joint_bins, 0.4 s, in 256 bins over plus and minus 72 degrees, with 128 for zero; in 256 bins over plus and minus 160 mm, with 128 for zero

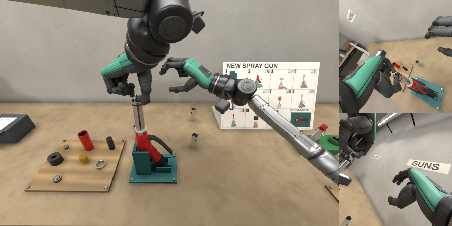R joints 66 35 -44 91 123 -26 -59, 648 3 1011, 42 76 -49, 25 43 87, 45, tips 15 17 124, 23 77 125, 6 77 125, -10 40 66, -22 39 59. L joints 145 23 -108 104 91 -104 121, 507 83 1020, 5 6 -100, -64 -76 -8, 7, tips 17 -31 107, 18 -62 108, 6 -44 74, -10 -40 66, -21 -39 59. Torso joints 155. Base. Head 0 22. Camera 202 0 1208, 81 0 -59, 0 -100 0

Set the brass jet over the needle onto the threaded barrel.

128 128 128 128 128 128 128 121 128 128 128 128 128 128 128 128 128 128 128 128 128 128 128 131 128 131 124 130 124 123 18 128 128 128 128 128 128 128 128 128 128 128 128 128 128 128 128 128 128 128 128 128
